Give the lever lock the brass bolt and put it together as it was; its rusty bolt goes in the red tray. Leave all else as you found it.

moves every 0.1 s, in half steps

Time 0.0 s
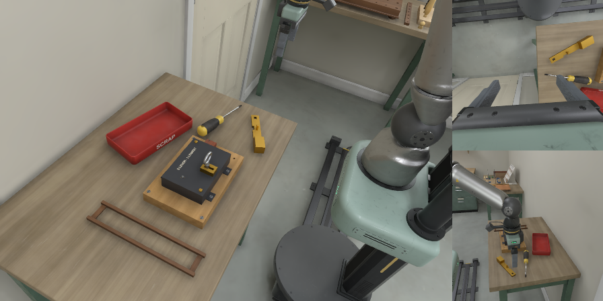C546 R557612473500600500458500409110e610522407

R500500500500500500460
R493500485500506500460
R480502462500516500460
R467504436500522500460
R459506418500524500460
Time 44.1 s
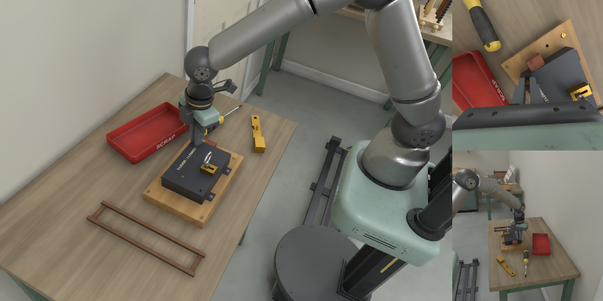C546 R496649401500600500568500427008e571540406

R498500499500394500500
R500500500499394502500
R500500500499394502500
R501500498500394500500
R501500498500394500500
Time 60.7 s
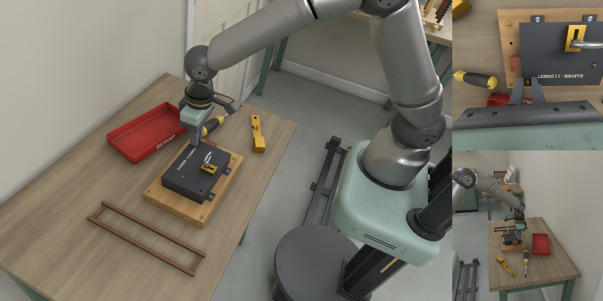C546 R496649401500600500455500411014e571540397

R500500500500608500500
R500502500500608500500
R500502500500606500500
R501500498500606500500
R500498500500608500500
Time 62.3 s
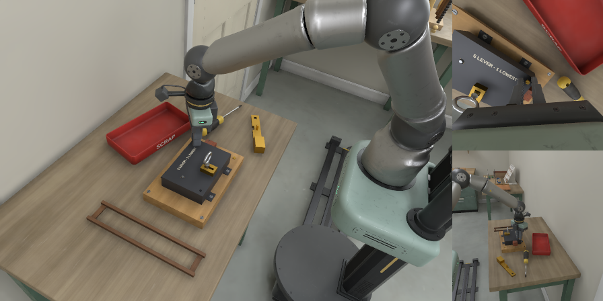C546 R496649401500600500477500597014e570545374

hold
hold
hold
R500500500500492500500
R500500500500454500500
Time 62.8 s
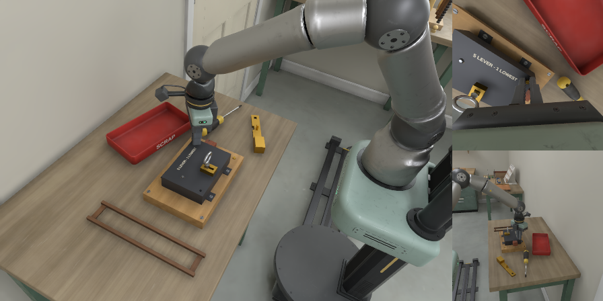C546 R496649401500600500474500597008e570545375

R500500500500414500500
R500500500500396500500
R500500500500392500500
R500500500500394500500
R500500500500394500500
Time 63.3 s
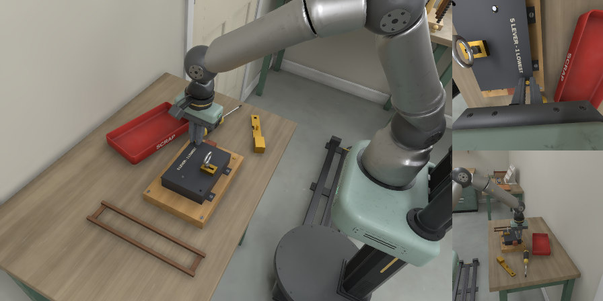C546 R496649401500600500407499537008e571542383

R500500500500392500500
R500500500500392500500
R500500500501394498500
R500500500501392498500
R500500500498392499500
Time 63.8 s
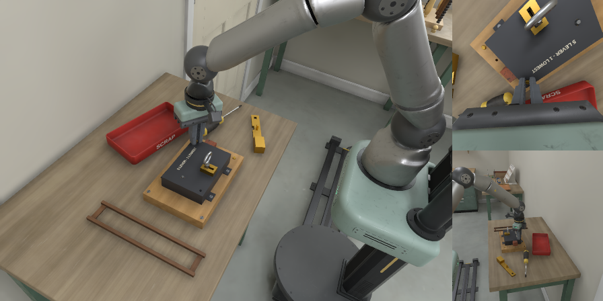C546 R496649401500600501421500439008e571540392

R500500500498394499500
R500500500500394500500
R500500500500392500500
R500500500500392500500
R500500500500394500500
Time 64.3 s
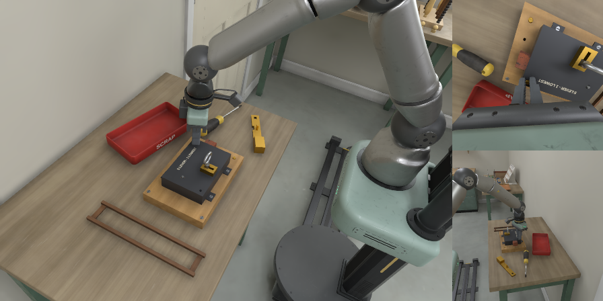C546 R496649401500600500501500400008e571540401

R500500500500394500500
R500500500500394500500
R500500500500392500500
R500500500500392500500
R500500500500394500500
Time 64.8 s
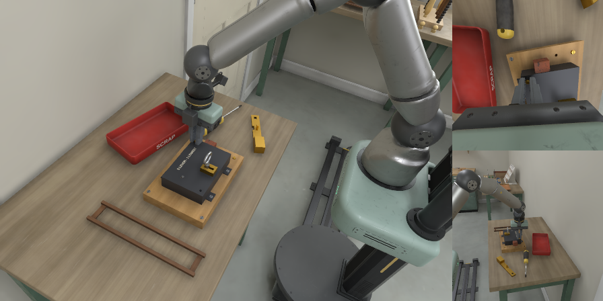C546 R496649401500600500591500458008e571541410

R500500500500394500500
R500500500500392500500
R500500500500392500500
R500500500500394500500
R500500500500394500500
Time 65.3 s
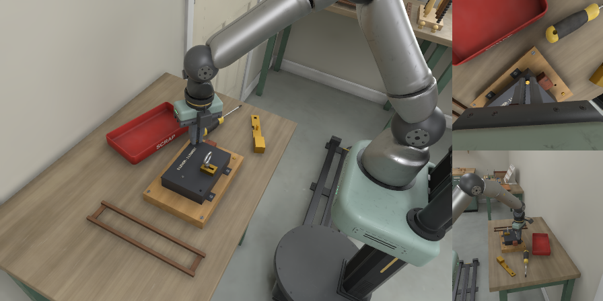C546 R496649401500600500583500556008e571543419

R500500500500392500500
R500500500500400500510e499510526
R500500500500438500506
R501500498500486500500
R500502500500544500500
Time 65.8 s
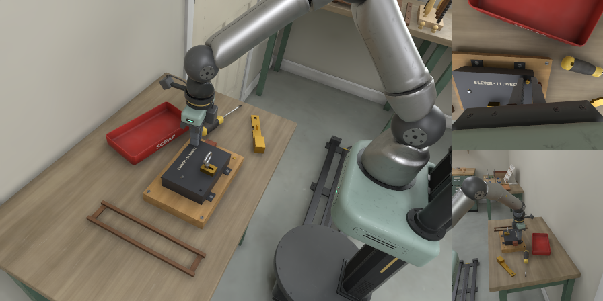C546 R496649401500600501530500595014e571545424

R500502500500588500500
R499500497500604500500
R500498500500606500500
R500498500500608500500
R500500500500608500500
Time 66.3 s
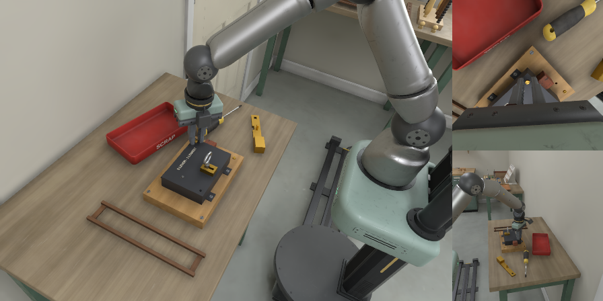C546 R496649401500600500595500532014e571542416

R500500500500606500500
R500500500500606500500
R500500500500608500500
R500500500500608500500
R500500500500606500500
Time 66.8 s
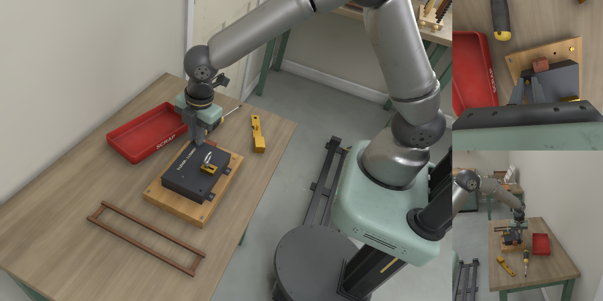C546 R496649401500600500582500443014e571540407

R500500500500606500500
R500500500500606500500
R500500500500608500500
R500500500500608500500
R500500500500606500500
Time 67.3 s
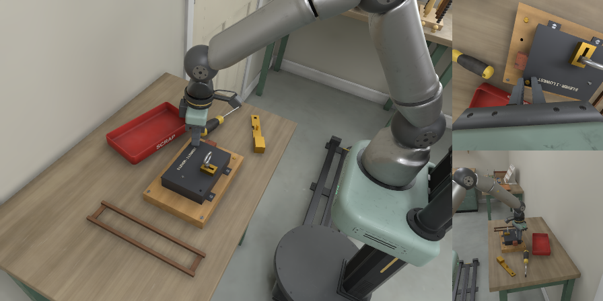C546 R496649401500600500484500401014e571540399

R500500500500606500500
R500500500500606500500
R500502500500608500500
R500502500500608500500
R500500500500606500500
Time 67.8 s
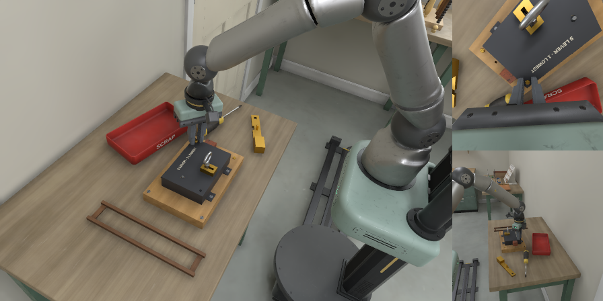C546 R496649401500600500412500453014e571540390

R500498500500608500500
R500500500500608500500
R500500500500606500500
R500500500500606500500
R500500500500608500500e497512459
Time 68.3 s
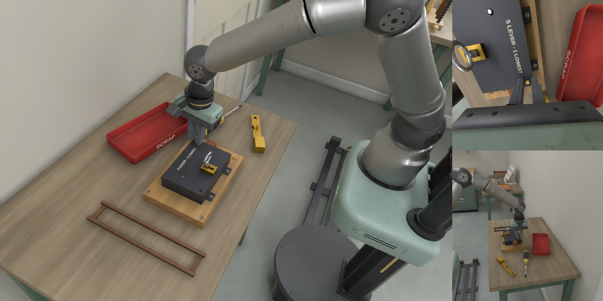C546 R496649401500600500420500560014e570542382

R500500500500608500500
R500500500500600500500
R500500500500562500500
hold
hold
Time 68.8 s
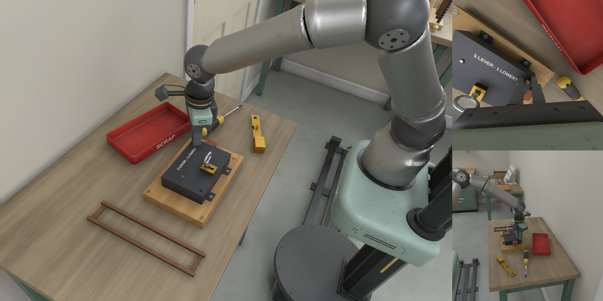C546 R496649401500600500477500597014e570545375

hold
R500502500500500500486
hold
hold
R500500500
R500500500500476500500
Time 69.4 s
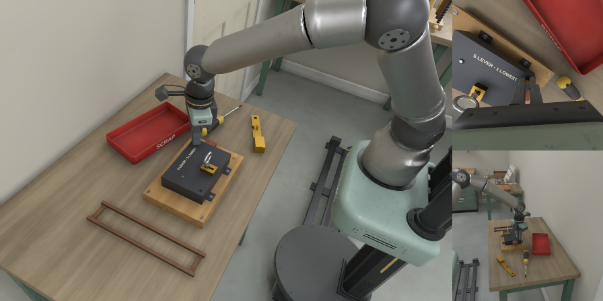C546 R496649401500600500476500597008e570545375

R500500500500432500500
R500500500500404500500
R500500500500396500500
R500500500500396500500
R500500500500396500500
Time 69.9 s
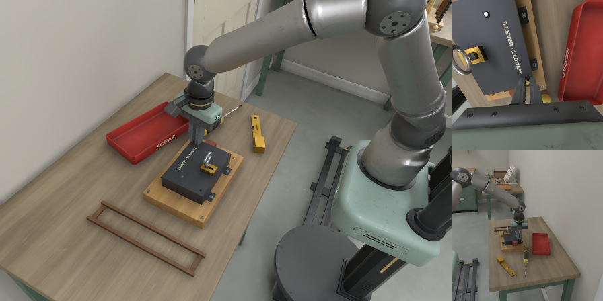C546 R496649401500600500412500547008e571542382

R500500500500394500500
R500500500500394500500
R500500500500396500500
R500500500500394500500
R500500500500394500500
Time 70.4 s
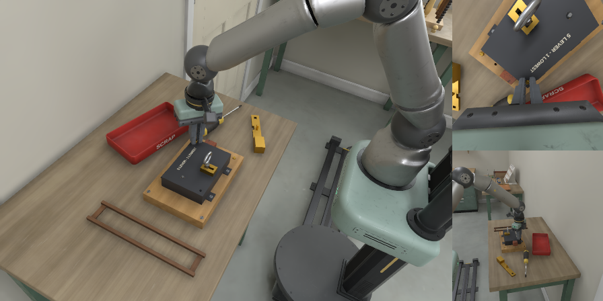C546 R496649401500600500409500460008e571540391

R500500500500394500500
R500500500501394498500
R500500500501396498500
R500500500498396499500
R500500500498394499500
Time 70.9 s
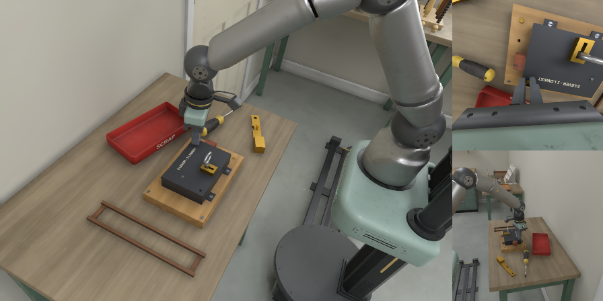C546 R496649401500600500496500400008e571540400

R500500500500394500500
R500500500500396500500
R500500500500396500500
R500500500500394500500
R500500500500394500500
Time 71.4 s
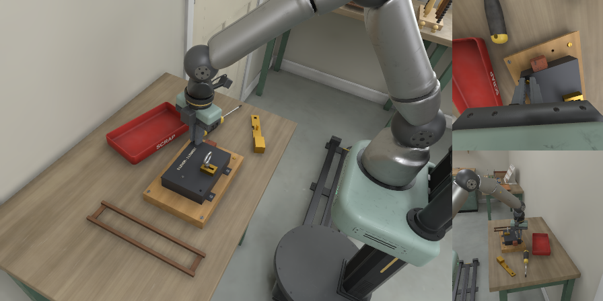C546 R496649401500600500583500444008e571540408

R500500500500396500500
R500500500500420500500
R500496500500462500500
R500496500500490500500
R500498500
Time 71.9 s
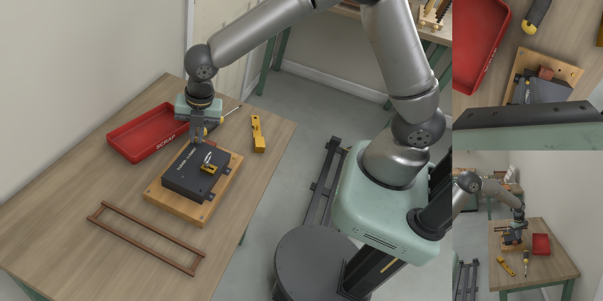C546 R496648401500600500600500498008e572541413

hold
hold
R500488500500504500500
R504476501500510500500
R526472498500518500500
R549478500500526500500
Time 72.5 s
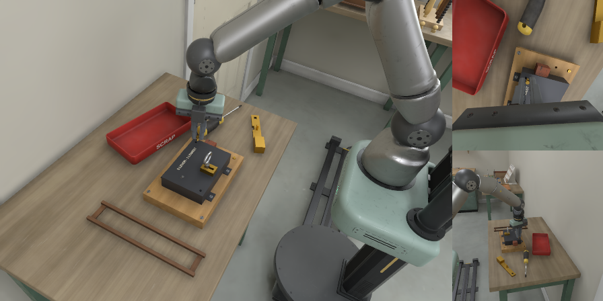C546 R497645401500600500600500493008e575538412

R568498501500530500500
R572520501498530499500
R558540501498530499500
R540550501500530500500
R520546499501522498500
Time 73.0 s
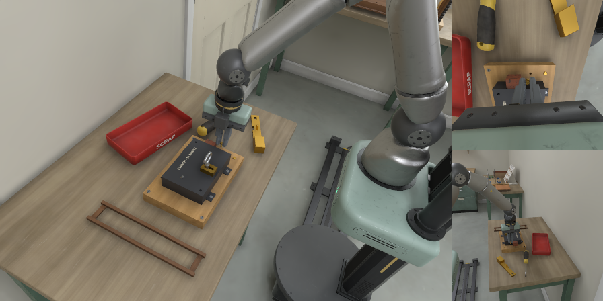C546 R514651401500600500593500462008e583533409

R507532500501512498500
R500518500
hold
hold
hold
R500504500
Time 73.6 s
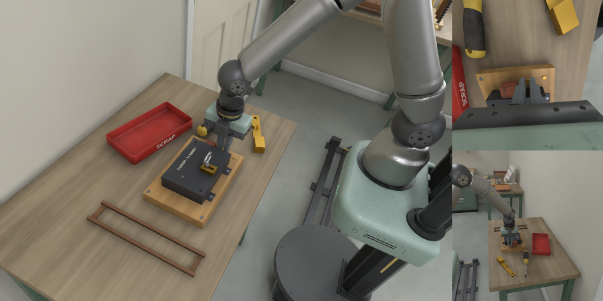C546 R515655401500600501590500457008e580534409

R500506500499500502500
hold
hold
hold
R500508500
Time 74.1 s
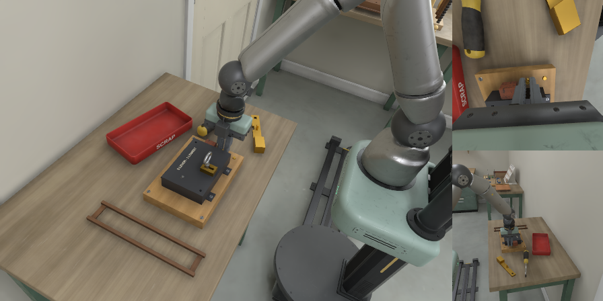C546 R515656401499600500590500457008e580534409

R500514500
R500514500
hold
R500502500
hold
hold
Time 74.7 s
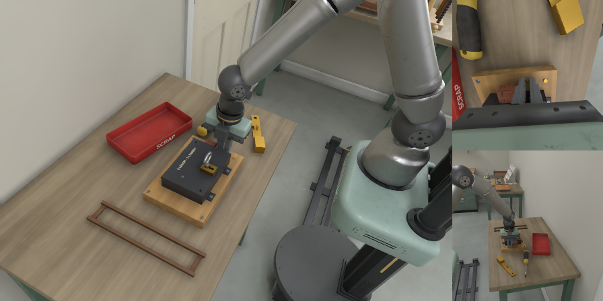C546 R515658401500600500590500457008e579535410

R500500500500500500510
R500500500500500500505
hold
hold
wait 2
R499482497493500503500
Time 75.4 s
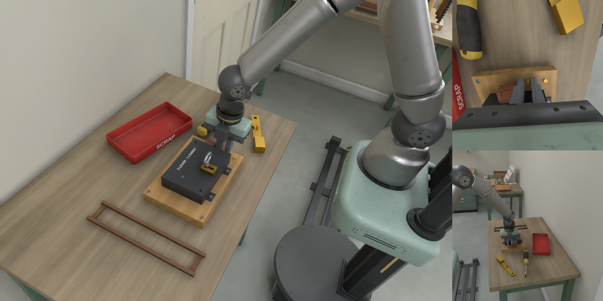C546 R515658401500600500590500457013e579535410

R498464496485500507500
R497456493478500511500
R495456489471500514512
R493458483468500514500
R490458476468500514500
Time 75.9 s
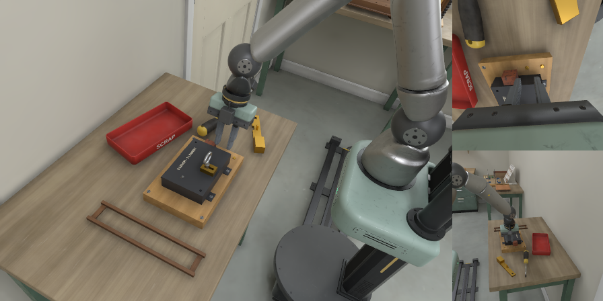C546 R514647398489597478590501457025e589531418

R484462470468500514500e523498530
R482466466468500514500
R481472460468500514500
R481478458468500514500
R479482456468500514500
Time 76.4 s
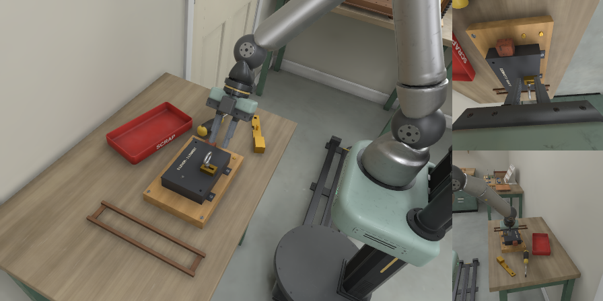C546 R509639388477584451590500457025e593532428

R480486455468500514500
R480490455470500516500
R479494456471500514500
R482502463472500512500
R488510472475500512500
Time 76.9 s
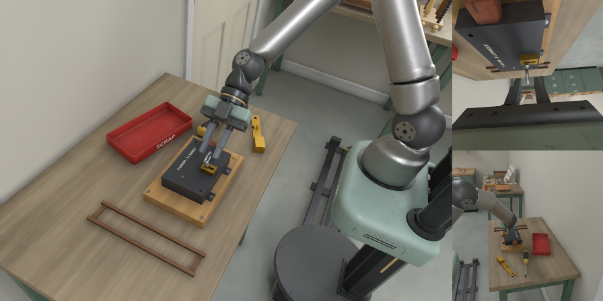C546 R504636376467563430590500457025e589544447

R493518485485500507500
R498520496
R501512498
hold
hold
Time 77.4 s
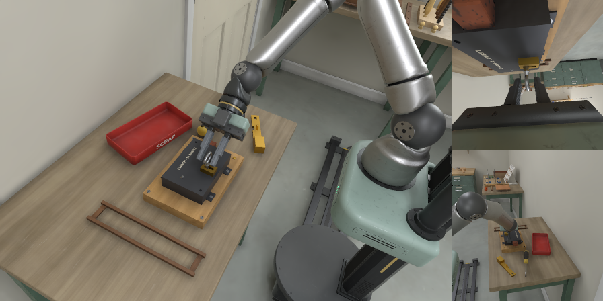C546 R503640374465558426590500457025e586552454

hold
R500500500500500500475
hold
hold
hold
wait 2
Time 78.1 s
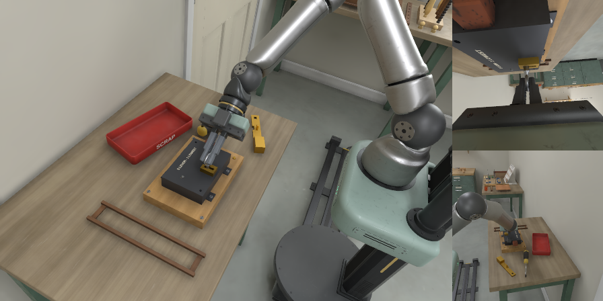C546 R503640374465558426590500457006e586552454

R500484500
R499468502
R500460500
R500460500
R500458500
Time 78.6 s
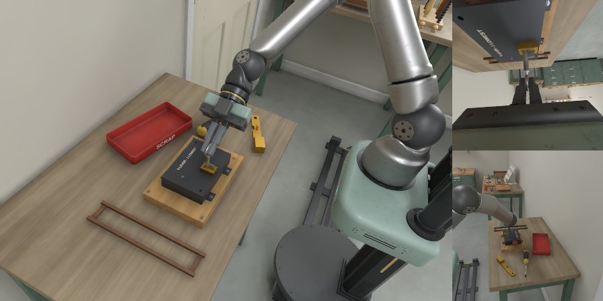C546 R503631374465558426590500457006e590546450

R502460504
R507472522512498494500
R514486544526500487500
R517498553533500484500
R518508559535500485500
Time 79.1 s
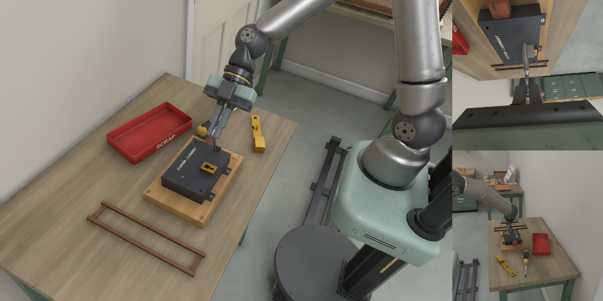C546 R506626384471574439590500457006e597534436

R518514561535500485500
R520518560533500484500
R518522561533500484500
R517526560534500482500
R517528556536500483500
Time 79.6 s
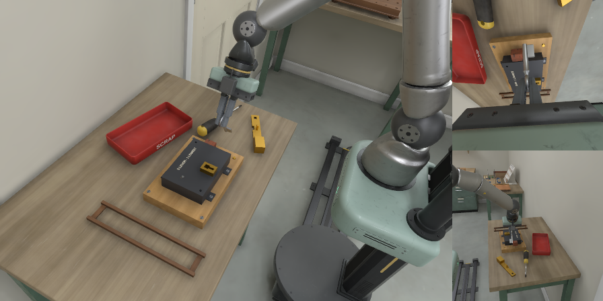C546 R511632401484593466590500457006e597529424

R517534553535500485500
R518538551533500484500
R516540547533500484500
R514544544535500485500
R514548539536500483500
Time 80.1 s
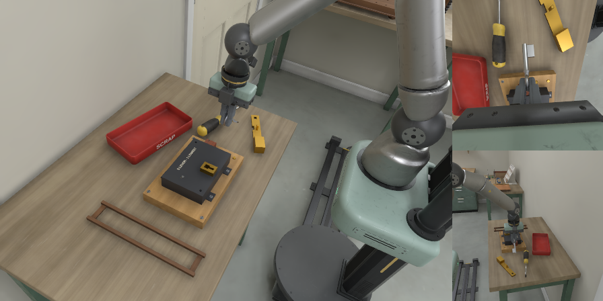C546 R516643414498600497590500457006e591530418

R511550534534500482500
R510552528533500484500
R508552523535500485500
R507552517535500485500
R506552512529500486500
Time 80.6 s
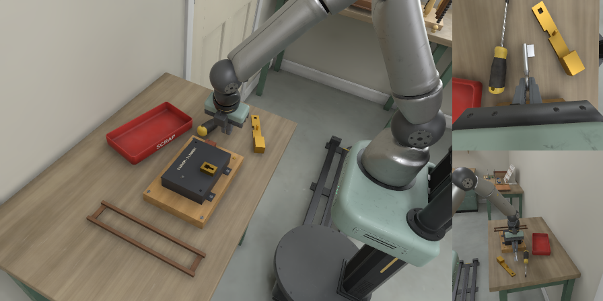C546 R518657421513595529590500457006e576537411

R504546508522500489500
R502526504513500495500
R500508500
hold
hold
R500506500498500499500
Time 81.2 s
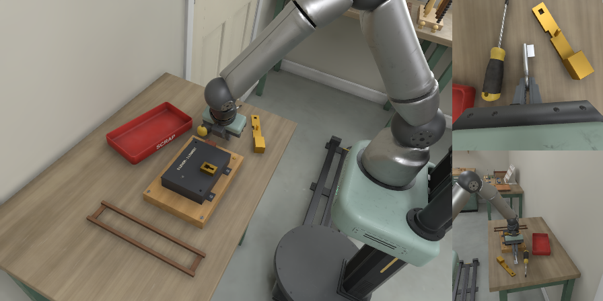C546 R518662422517592537590501457006e570542408

R500512500
R500512500
R500508500
hold
hold
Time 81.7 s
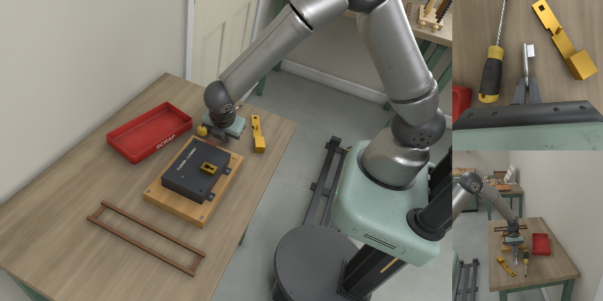C546 R518665422517592536590500457006e568543408

hold
R500502500500498500519
hold
hold
hold
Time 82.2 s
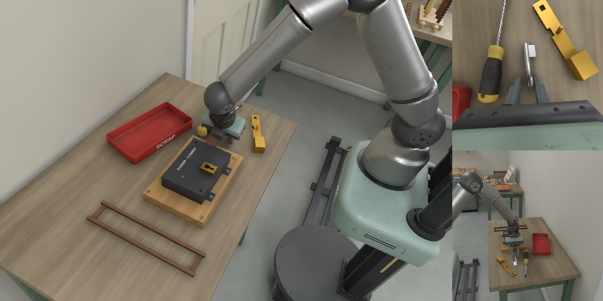C546 R518665422517591537591500458025e568543408

hold
hold
hold
R500478500
R499454497497500501500
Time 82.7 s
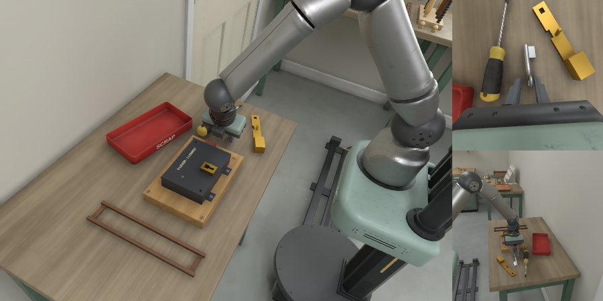C546 R518661422517592536591500458025e569542408

R494438484492502504500
R489432466485502507500
R484438443483500507500
R481450426483500507520
R475464412483500507500
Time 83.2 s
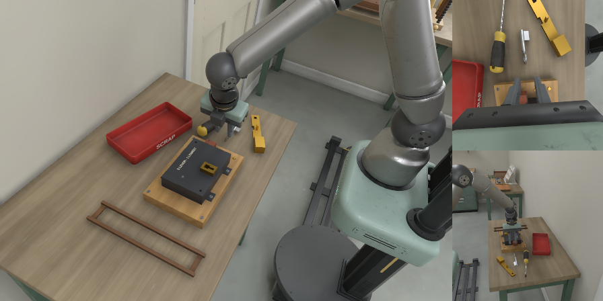C546 R514646408511597523590500457041e579535407

R474474407483500507500
R474486404483500507500
R473492406482500509500
R474500407482500509500
R476510415483500507500
